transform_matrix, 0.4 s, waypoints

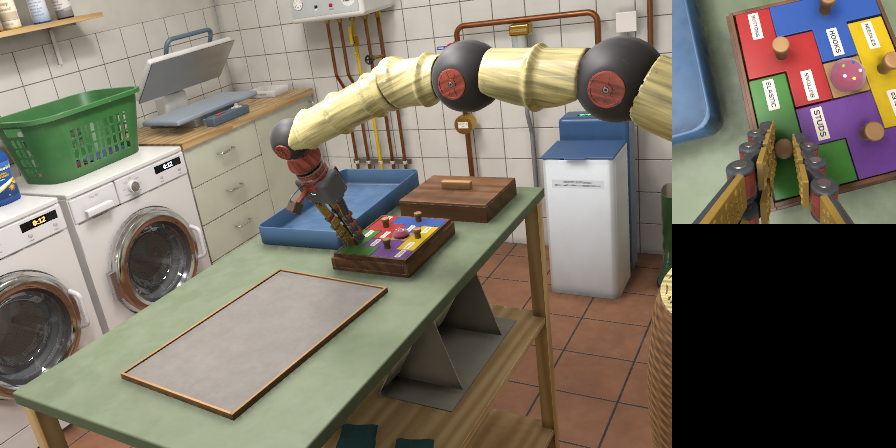R 865 -40 68, -1 -43 -90, -100 2 0, 16. Camera -151 946 629, 69 -64 -35, -72 -68 -17
matrix: -0.021 -1.000 -0.010 0.865 -0.903 0.023 -0.428 -0.040 0.428 0.000 -0.904 0.068; gripper: 0.016

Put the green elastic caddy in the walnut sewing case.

matrix: -0.020 -1.000 -0.011 0.864 -0.904 0.023 -0.428 -0.040 0.428 0.001 -0.904 0.067; gripper: 0.027
